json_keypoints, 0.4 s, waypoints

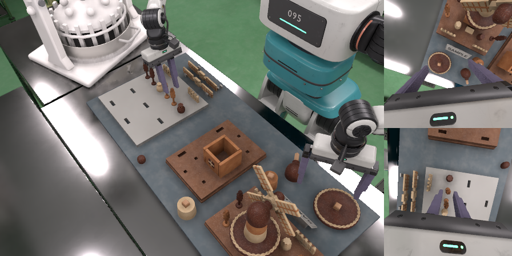R 426 -272 108, 1 21 -98, 100 -4 0, 33. L 380 360 181, 0 1 -100, 50 -86 -1, 128. Base. Camera 910 545 997, -36 -53 -77, -78 62 -6
{"right": {"points": [424.9, -297.1, 225.8, 399.5, -270.9, 108.5, 452.4, -273.3, 108.4]}, "left": {"points": [380.0, 359.5, 300.6, 416.8, 296.1, 180.2, 342.5, 424.1, 181.0]}, "base": [0.0, 0.0, 0.000]}

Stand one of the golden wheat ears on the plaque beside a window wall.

{"right": {"points": [425.6, -289.6, 191.5, 400.4, -263.4, 74.1, 453.3, -265.8, 74.1]}, "left": {"points": [380.2, 359.6, 300.5, 417.1, 296.3, 180.0, 342.8, 424.3, 180.9]}, "base": [-0.1, 0.0, 0.000]}
